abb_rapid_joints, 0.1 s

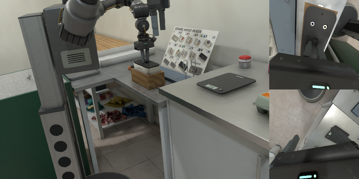R joints 152 37 -122 130 -66 42 -155, 380 -259 399, 0 0 -100, 46 89 0, 110. L joints 105 38 -115 130 -70 -1 -73, 407 255 145, -1 0 -100, -95 -31 0, 17. Torso joints 776. Base. Camera 132 -1268 568, 11 93 -36, 98 -17 -12
T_ROB_R: MoveAbsJ [152.0,36.7,-122.2,129.9,-66.2,41.8,-154.8], vmax, fine, tool0;
T_ROB_R: g_MoveTo 110.0;
T_ROB_L: MoveAbsJ [105.0,38.4,-115.5,130.4,-70.4,-0.9,-72.5], vmax, fine, tool0;
T_ROB_L: g_MoveTo 16.9;
Set_torso [776.0];
Set_base [0.0,0.0,0.0];

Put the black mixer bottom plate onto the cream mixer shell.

T_ROB_L: MoveAbsJ [104.5,38.4,-115.6,130.2,-70.3,-1.4,-72.7], vmax, fine, tool0;
T_ROB_L: g_MoveTo 0.0;
Set_base [0.2,0.0,0.0];
